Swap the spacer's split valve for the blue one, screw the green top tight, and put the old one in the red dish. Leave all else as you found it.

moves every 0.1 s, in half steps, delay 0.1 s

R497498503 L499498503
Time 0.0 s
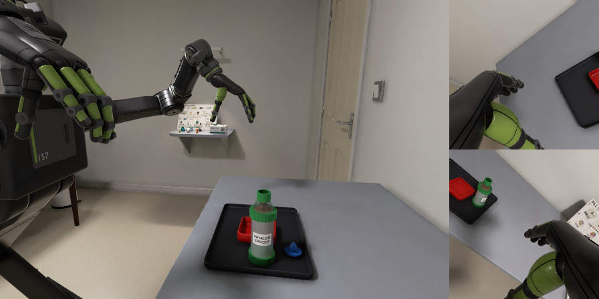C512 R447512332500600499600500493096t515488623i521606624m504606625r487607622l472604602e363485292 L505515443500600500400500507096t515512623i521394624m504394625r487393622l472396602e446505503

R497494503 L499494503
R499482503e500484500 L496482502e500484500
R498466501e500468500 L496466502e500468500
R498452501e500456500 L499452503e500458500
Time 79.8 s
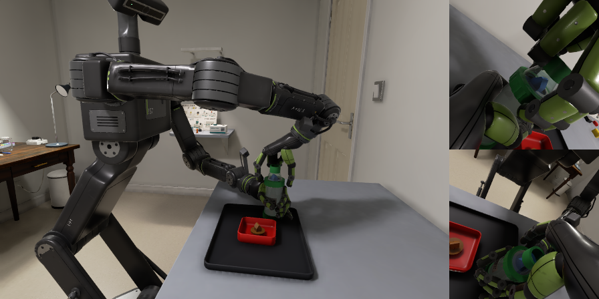C512 R536556417499600499404499529068t515505624i524588625m506589626r490540566l478539559e498494381 L536569405497515401400500503001t512468621i517452623m504454621r487452622l472415610e468564514

R499498498496424497500
R499496498497466499500
hold
hold
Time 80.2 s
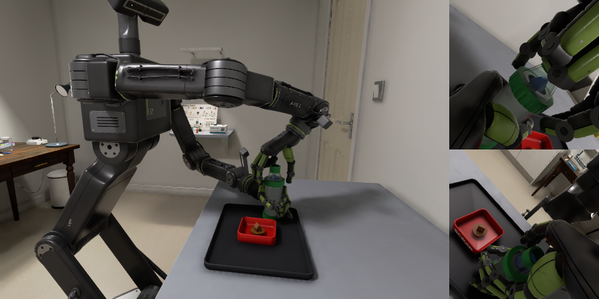C512 R536556417499600498401499485068t515505624i524588625m506589626r490540566l478539559e500493387 L536569405497514401400500503001t512468621i517452623m504454621r487452622l472415610e468564514

Rt500502500i500498500m500499500
Rt500505500i500495500m500495500
Rt500505500i500495500
Rt500505500i500495500m500495500
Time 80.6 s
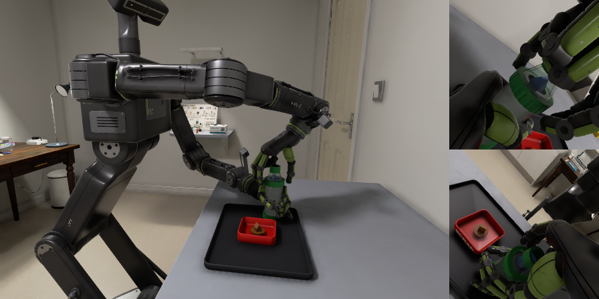C512 R536556417500600498401499486062t515508624i524585625m506586626r490540566l478539559e500493387 L536569405497514401400500503001t512468621i517452623m504454621r487452622l472415610e468564514

Rt500505500i500495500m500495500
Ri500495500m500495499
Rt500504500i500495500m500494499
Rt500499500i499500500m500498500
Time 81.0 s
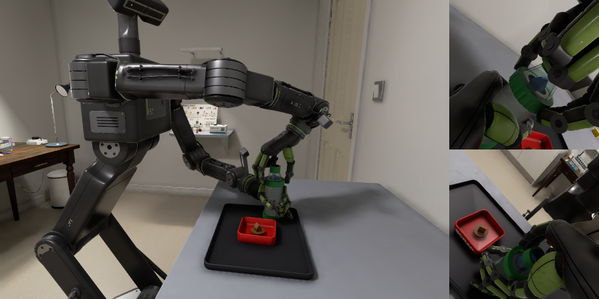C512 R536556417500600497401499486053t515512624i524580625m506580625r490540566l478539559e500493387 L536569405497514401400500503001t512468621i517451623m504454621r487452622l472415610e468564514

Rt500512499i499495500m500495499r500500499l501500499
Rt501526495i499488498m500489497r500500497l501500497
R497498499500508500500t503535491i499483497m499484495e500494500
R496498500500542500500i499483497r500500497l501500497e494502480
R497498499500580500500t503535491i498481497m500482496r500500497l500500498
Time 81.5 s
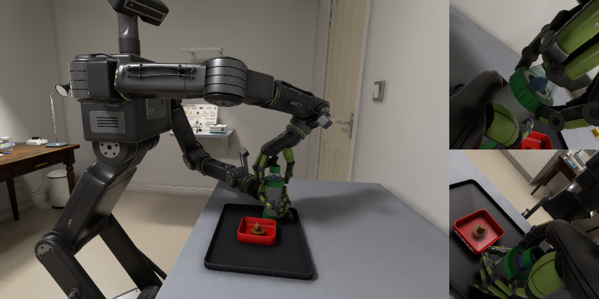C512 R536556417500600497400500492049t515515624i524579625m506579625r490540563l479539557e500492387 L536569405497514401400500503001t512469621i517452623m504454621r487452622l472415610e468564514

R497498499500598500500l500500498e480506436
R497498499500602500500r500500497l500500498
R497498499500604500500
R499498498500604500500t504535490m499482495r500501497l500501498e455500408
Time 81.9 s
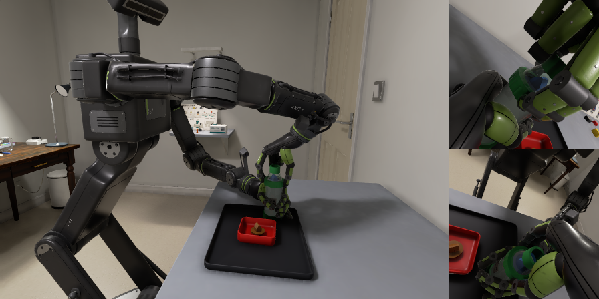C512 R535556417499600498420500560049t514515624i524578626m507579625r490540560l479540554e496494374 L536569405497514401400500503001t512469621i517452623m504454621r487452622l472415610e468564515

R500498500499602498500
R500498500499602498500e443482417
R500498500501604497500t505534491i498481496r500501499l500501499
R500498500499600498500e447464442
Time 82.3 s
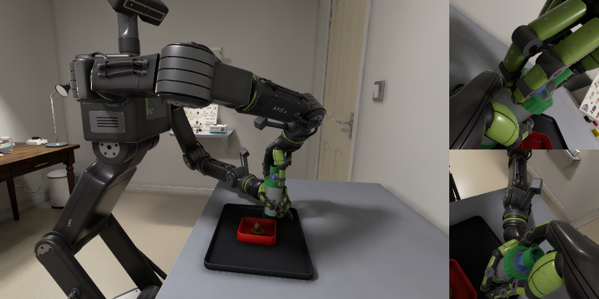C512 R535556417498600500485500599048t515515624i524579626m506579625r490541558l478541552e485492355 L536569405497514401400500503001t512469621i517451623m504454621r487452622l472415610e468564515

R500498500499586498500
R502500499499574498500r499501499l500501499
R501500502499566498500e487436497
R501498502499556498500t501535490m500483495r499501499
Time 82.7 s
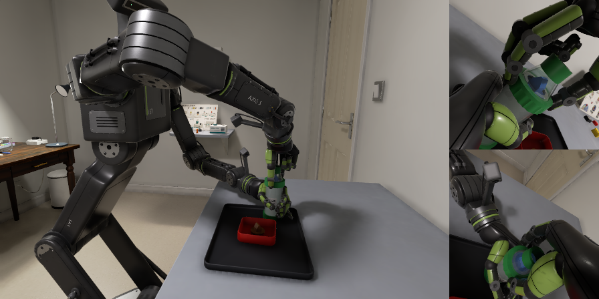C512 R536556417500600501551499586048t518515624i525578625m506578625r490542556l478542551e475480346 L536569405497515401400500503001t512469621i517451623m504454621r487452622l472415610e468564515

R501498502499544498500e508426529
R501500502499540498500e508440528
R498500501498540501500e504480512
R498498501498540501500e497518490
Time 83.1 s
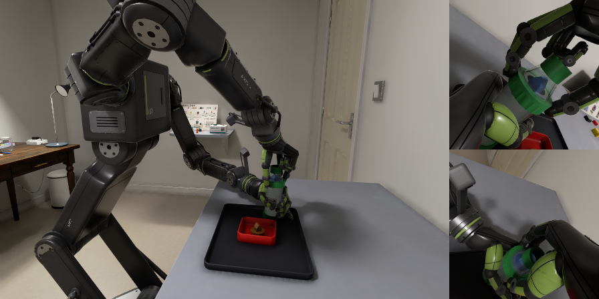C512 R535556417501600501573499569048t517515624i525578625m506578625r489542556l478542551e476469350 L536569405496515401400500504001t512469621i517451623m504454621r487452622l472415610e468564515

R500500500500550500500e493554474
R501500497500572500500
R501498497499588498500
R503498501499596498500
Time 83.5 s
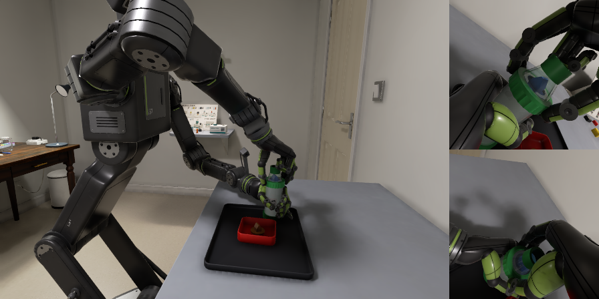C512 R535556417501600501595499530048t517515624i525578625m506578625r489542556l478542551e476477347 L536569405497515401400500503001t512469621i517451623m504454621r487452622l472415610e468564515

R502498504499602498500t500535490r500501500
R501498502499604498500
R500498500499604498500e557514579
R498498501500602500500
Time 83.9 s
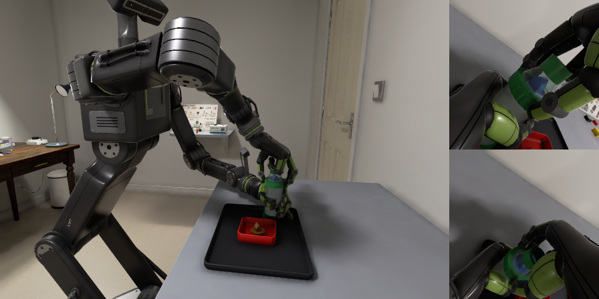C512 R536556417503600501590498457048t514514624i525577625m506577625r490543556l478542551e486483357 L536569405496515401400500504001t512469621i517451623m504454621r487452622l472415610e468564515

R498498501498602501500
R498498501498604501500t505536491i497484497m500484496e539514579
R496498502498590501500e530492570
R496498502498552501500e515484542
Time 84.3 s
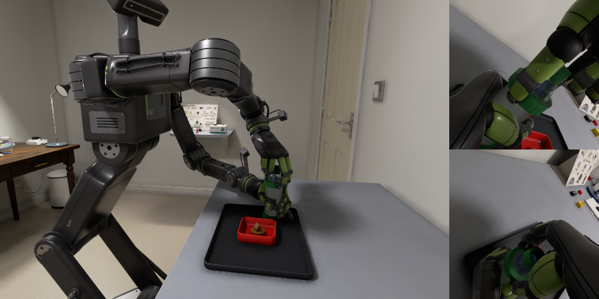C512 R536556417504600500535498406049t513514624i524577625m506578625r490543556l478542551e495487373 L536569405497515401400500503001t512469621i517452623m504454621r487452622l472415610e468565514

hold
hold
hold
Rt503524495i499488498m500489497
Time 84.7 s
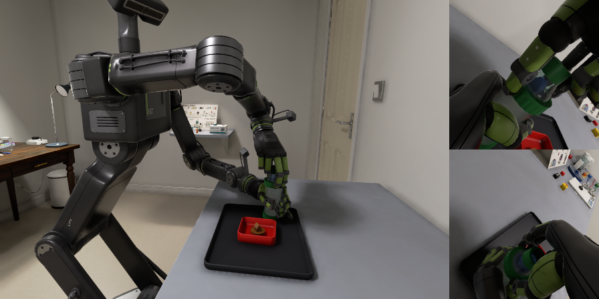C512 R536556417503600499521498402049t514514624i523577625m506578626r490543556l478542551e497485378 L536569405497515401400500503001t512469621i517452623m504454621r487452622l472415610e468564514

R498498501t501506500i500497500m500497500
R498498501498502501500t500499500i500502500m500502500
R498498501498494501500t500497500i500504500m500504500
R498498501500456500500t500494500i500507500m500507500r500500501l500500501
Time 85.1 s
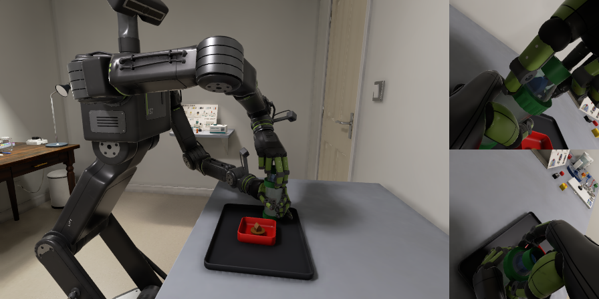C512 R536556417503600498523498403054t514511624i524580626m506580626r490543556l478542551e497485378 L536569405497515401400500503001t512469621i517452623m504454621r487452622l472415610e468564514

R499498498500418500500t501490500i500511500m500511500r500498503l501498503
R499496498499402498500t501494500i500507500m500507500r500499503l501498506e469470435
R497496499499398498500t501498500r500498506l500499503
R498498501500398500500t500501500m500499500l501498503e453480423
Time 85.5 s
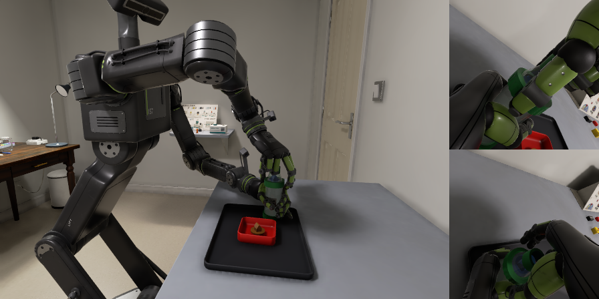C512 R536556417503600499573497432071t515504624i524589626m507589626r490542559l478540555e493481369 L536569405497514401400500503001t512469621i517452623m504454621r487452622l472415610e468564514

R500498500500400500500i500499500r500500504l501498503
R500498500500400500500t500501500r500500502e445488429
R500498500500400500500r500500502
R498498501500408500500r500500502l500501501e460480462
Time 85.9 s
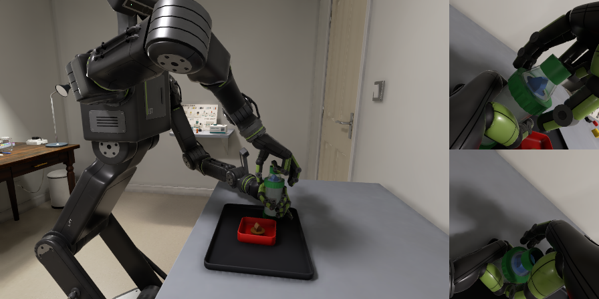C512 R536556417502600500600498502069t515505624i524588626m507588626r490541564l479538558e482477354 L536569405497515401400500503001t512469621i517452623m504454621r487452622l472415610e468564514

R498500501501418502500
R499498503501430502500r500500501e490450507
R502496504502448499500l500500501e506446529
R502496504502462499500
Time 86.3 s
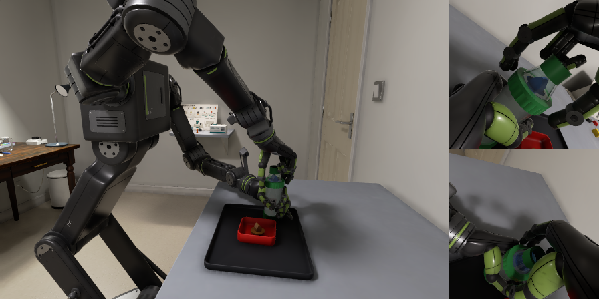C512 R535557417500600501582499557068t515505624i524588626m507588626r490541566l478539559e477470350 L536569405497515401400500503001t512469621i517452623m504454621r487452622l472415610e468564514

R501496502500468500500e503484510
R501498502499468498500
R496498502500466500500
R496498500500462500500e489582461
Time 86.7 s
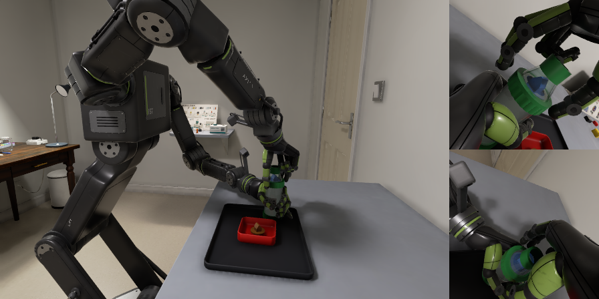C512 R536557417501600501566499576068t515505624i524588626m507588626r490540566l478539560e477467352 L536569405497514401400500503001t512469621i517452623m504454621r487452622l472415610e468564514

R496498500500448500500e492598468 Lt500493499i502513495
R497500499500436500500e501604484
R497498499500428500500
R498498501500414500500
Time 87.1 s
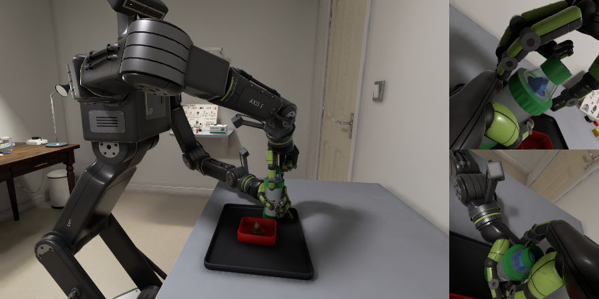C512 R535557416499600500523500597068t515505624i524588626m507588626r490540566l478539560e477490346 L536570405497515401400500503002t512470621i520451624m504454621r487452622l472415610e468564514

R498496505500402500500
R497498504500398500500
R497498504500398500500e558510582
R496498502499398498500
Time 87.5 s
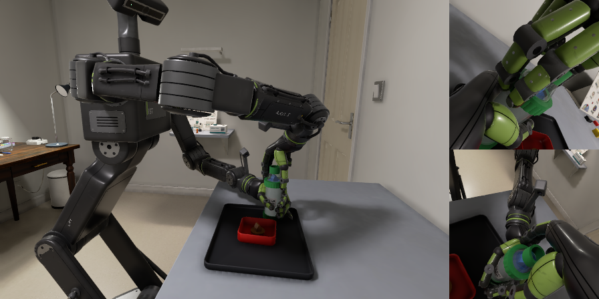C512 R536557417499600500451499587068t515505624i524588626m507588626r490540566l478539560e489496360 L536570405497515401400500503002t512470621i520451624m504454621r487452622l472415610e468564514

R496496502499398498500e550494593
R496498502497398499500e546486598
R499498503497396499500 Lt501491498i499513494
R500498500497398499500
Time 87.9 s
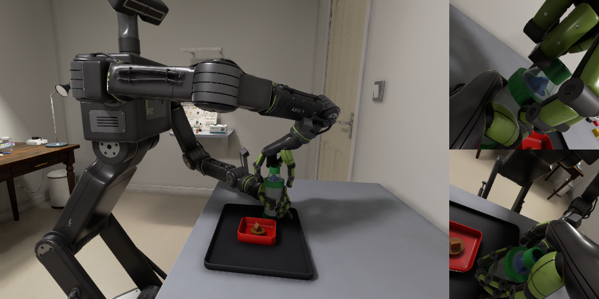C512 R535556417499600499404499528068t515505624i524588626m507588626r490540566l478539560e498495379 L536570405497515401400500503002t513469621i521451624m504454621r487452622l472415610e468564514

R497498499497410499500e517488559
R499496498496450497500
R499496498496484497500
R499498498
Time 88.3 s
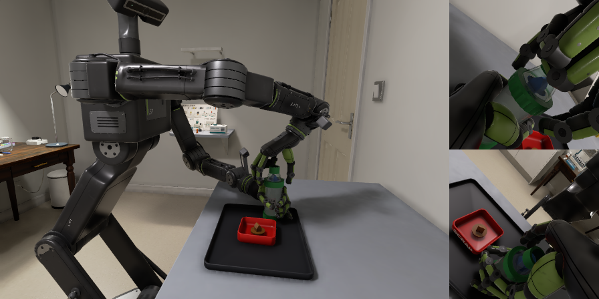C512 R536556417500600498401499487068t515505624i524588626m507588626r490540566l478539560e500493386 L536570405497515401400500503001t514469621i522452623m504454621r487452622l472415610e468565514

Lt501492499i498510496r500501499
hold
Li498511495r500499500
hold
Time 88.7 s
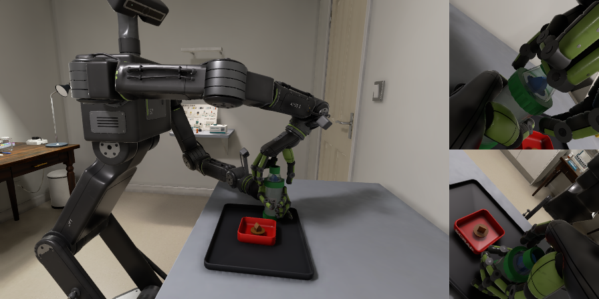C512 R536556417500600497401499486068t515505624i524588626m507588626r490540566l478539560e500493387 L536570405497515401400500503002t514470621i520451624m504454621r487452621l472415610e468564515

R498498501
Li502512495
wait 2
Rt500505500i500496500m500495500
hold
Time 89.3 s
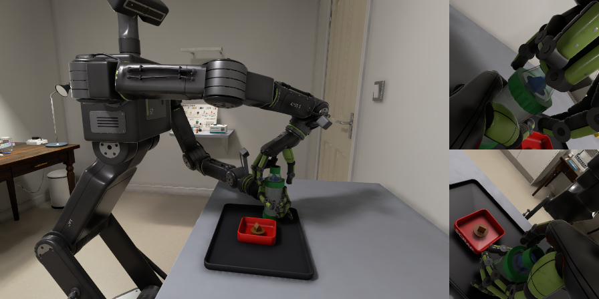C512 R536556417500600497401500486068t515505624i524588626m506588626r490540566l478539560e500493387 L536569405497514401400501503002t514470621i518452623m504454621r487451622l472415610e468564514

Rt500505500i500496500m500495499
Rt500505500i500496500m500494499
Rt500505500i500496500m500495500
Rt500504500i500495500m500495500
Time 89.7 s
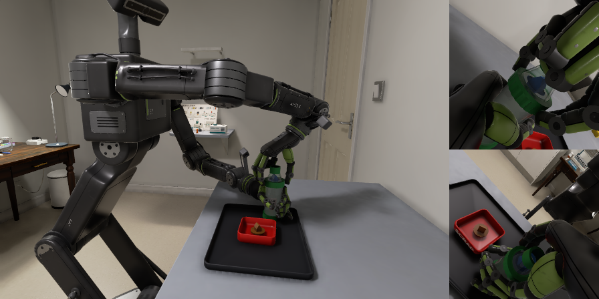C512 R536556417500600497401500486055t515511624i524582626m506580625r490540566l478539560e500493387 L536569405497514401400501503002t514470621i518452623m504454621r487451622l472415610e468564514

Rt500499500i500495500m500501500
Ri500495500m500501500
Rt500506499i500497499m500496499
R498498501500508500500t501521498i499491499m500489498r500500497l501500498
R498498501500544500500t502532493i498485497m499484496
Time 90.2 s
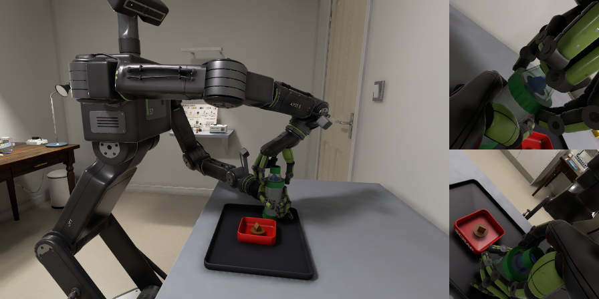C512 R536556417500600497401500486053t515511624i524578626m506580625r490540566l478539560e500493387 L537569405497514401400501503002t514470621i518452623m504454621r487451622l472415610e468564514

R497498499500580500500t503534492i498483497m499483496r500500497l501501497
R497500499502596499500t503535491i498481496m499481495r500500497l501501497e483506437 Lt500491498
R499498498502600499500
R499498498500602500500r500500497l500500498
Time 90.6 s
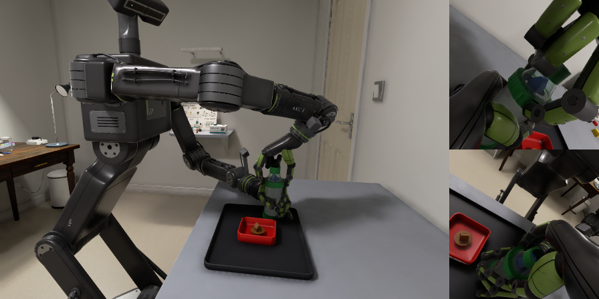C512 R536557417499600498411500545048t514515624i524578625m506578625r490540562l479540556e495495373 L536569405497514401400500503002t514469621i518452623m504454621r487451622l472415610e468564515

R500498500500602500500r500500497l500500498e453502409
R500498500499602498500
R500498500499600498500r500501497l500501498e444486418
R500500500499600498500
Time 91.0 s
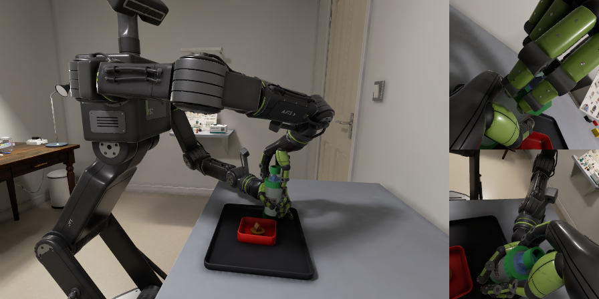C512 R535557417499600499467500594048t515515624i524578625m506578625r490540559l479540554e484494354 L536569405497515401400500503001t514469621i518452623m504454621r487451622l472415610e468564515

R502500499499600498500e447468442 Lt499492499i502513495e499500498
R502498499499586498500r500501499l500501498
R502500499499572498500e476454479
R503500501498564496500e489436497
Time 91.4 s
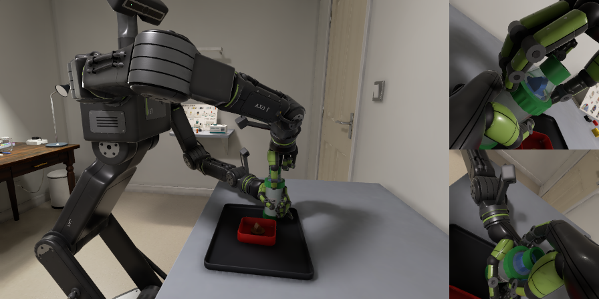C512 R535557417499600501534500594048t515514624i524577625m506578625r490542557l478541551e476486345 L536569405497515401400500503003t513470621i519450624m504454621r487451622l472415610e468564515

R503500501498556496500r499501499
R502500499499550498500
R500498500497546499500e504468512
R500500500497542499500e499504498
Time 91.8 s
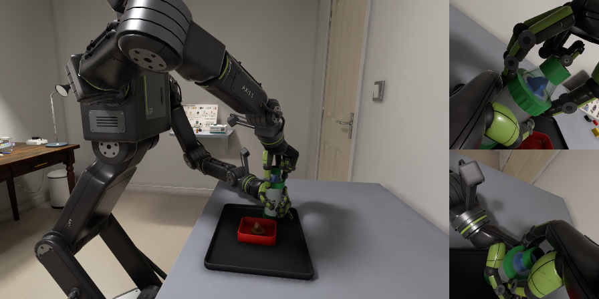C512 R535557417500600502566499575048t516514624i524577625m506578625r490543556l478542551e475476347 L537570405496515401400500504003t513470621i519450624m504454621r487451622l472415610e469564515

R502500499499548498500e495538487
R501500497499566498500e497556486
R503498496499580498500
R502498499499590498500
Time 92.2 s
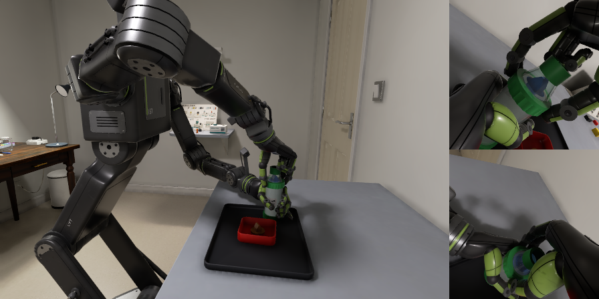C512 R535557417501600501593499537048t516514624i524577625m506577625r489543556l478542551e476484346 L536569405496515401400500504003t513470621i519450624m504454621r487451622l472415610e469564515

R503498501499598498500
R501498502499602498500e557520563
R501498502499604498500t501536490m500484495
R500498500497602499500e557518579
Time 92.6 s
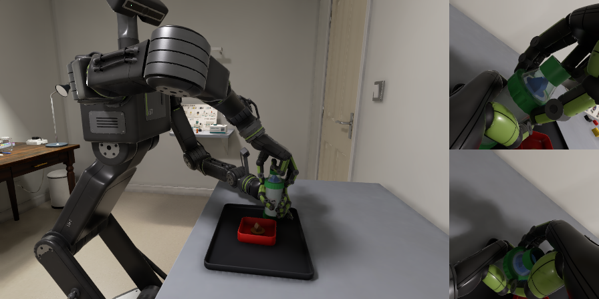C512 R536557417502600502597498475048t516513624i524576625m506577625r489543556l478542551e484488353 L536569405496515401400500504003t513470621i519450624m504454621r487451622l472415610e469564515

R498498501498600501500
R496498502498586501500e538514568 Lt502492499i500515493
R496498500496568502500e529494557
R496498500498550501500e519478546
